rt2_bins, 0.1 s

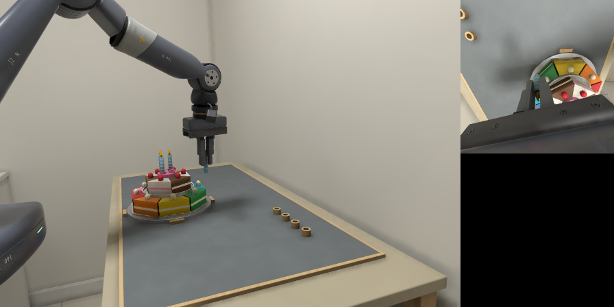R 537 284 169, -4 10 -99, -91 -40 -1, 11. Base. Camera 484 -577 348, 14 97 -19, 99 -15 -5

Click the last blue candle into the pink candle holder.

0 112 142 130 128 127 151 236 128 128 128
